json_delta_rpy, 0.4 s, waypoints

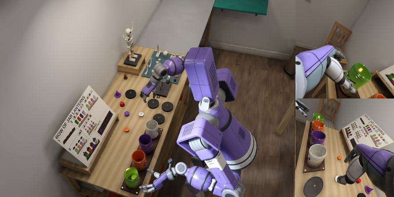R 470 -132 233, 0 0 -100, 58 82 0, 33, tips 15 13 125, 15 80 126, 6 44 74, -10 41 66. L 318 351 125, 92 -1 -39, -1 -100 2, 96, tips 15 9 124, 21 -103 125, 4 -103 125, -13 -103 122. Base. Camera 17 863 1552, 27 -58 -77, -93 -36 -6

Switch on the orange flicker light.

{"right": {"position": {"x": 0.0, "y": 0.1, "z": 0.0}, "thumb": {"thumb_x": 0.1, "thumb_y": -0.2, "thumb_z": 0.0}, "index": {"index_x": 0.0, "index_y": 0.1, "index_z": 0.0}, "middle": {"middle_x": 0.0, "middle_y": 0.0, "middle_z": 0.1}, "ring": {"ring_x": 0.0, "ring_y": 0.0, "ring_z": 0.1}}, "left": {"position": {"x": 0.5, "y": 0.0, "z": 0.6}, "grip": 0.99, "thumb": {"thumb_x": 0.0, "thumb_y": 0.0, "thumb_z": 0.6}, "index": {"index_x": -0.1, "index_y": -0.2, "index_z": 0.1}, "middle": {"middle_x": 0.0, "middle_y": -0.2, "middle_z": 0.0}, "ring": {"ring_x": 0.0, "ring_y": 0.1, "ring_z": -0.1}}, "base": {"forward": -3.5, "left": -24.5, "turn_left": 0.5}}
